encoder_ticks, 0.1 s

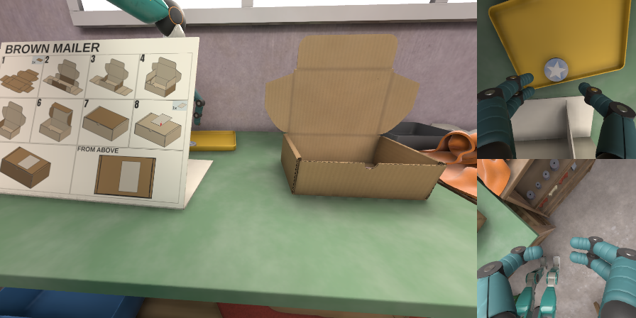R joints 98 74 -77 108 -90 75 -30, 515 -227 1000, 26 6 -96, -3 -100 -8, 36, tips 0 -27 130, 12 26 131, -12 26 131. L joints 118 99 -126 88 -69 68 -58, 418 548 941, 0 -1 -100, 51 -86 1, 68, tips 0 43 145, 12 -42 147, -12 -42 147. Torso joints 464. Base. Head 46 24. Camera 171 66 1046, 64 65 -41, 72 -70 0
3167,2895,1174,3280,1025,2898,1701,36,0,-27,130,12,26,131,-12,26,131,3391,3180,618,3050,1266,2823,1394,68,0,43,145,12,-42,147,-12,-42,147,464,0,0,2048,2569,2323

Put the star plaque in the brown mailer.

3167,2895,1174,3280,1025,2898,1701,36,0,-27,130,12,26,131,-12,26,131,3390,3179,618,3049,1266,2824,1400,68,0,43,145,12,-43,147,-12,-41,147,464,0,0,2048,2568,2323
